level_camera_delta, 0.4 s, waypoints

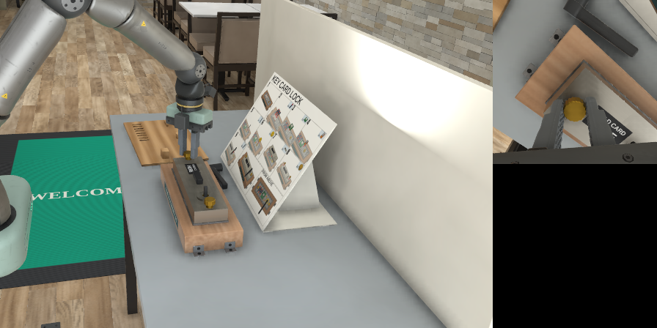R -115 554 1229, 0 100 0, 89 0 -46, 23. Base. Camera 656, 3 43 90, 100 -6 0

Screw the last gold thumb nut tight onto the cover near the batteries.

R500502500500606500477 B500500500
